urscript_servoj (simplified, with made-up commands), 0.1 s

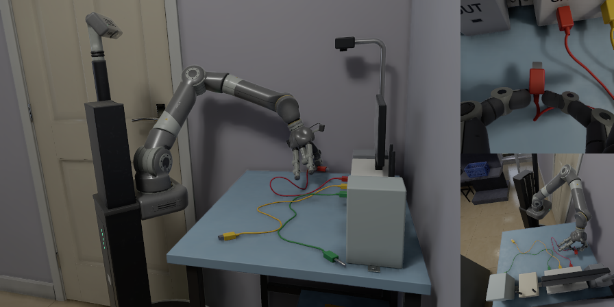R joints -31 41 -70 100 -133 -50 -63, 628 -279 64, 22 -39 -89, -86 -50 1, 13, tips 0 -21 157, 30 127 155, 0 16 160, -30 126 155. Torso joints 649. Camera -352 -1401 505, 46 86 -24, 87 -48 -6
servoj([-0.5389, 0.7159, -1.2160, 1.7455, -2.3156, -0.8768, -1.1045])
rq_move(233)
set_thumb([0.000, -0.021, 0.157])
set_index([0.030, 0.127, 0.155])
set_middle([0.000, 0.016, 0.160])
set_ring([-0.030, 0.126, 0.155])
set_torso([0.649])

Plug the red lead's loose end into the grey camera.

servoj([-0.4466, 0.7408, -1.1069, 1.6265, -2.2785, -0.8770, -1.2055])
rq_move(255)
set_thumb([0.000, -0.014, 0.154])
set_index([0.030, 0.126, 0.156])
set_middle([0.000, 0.006, 0.155])
set_ring([-0.030, 0.126, 0.156])
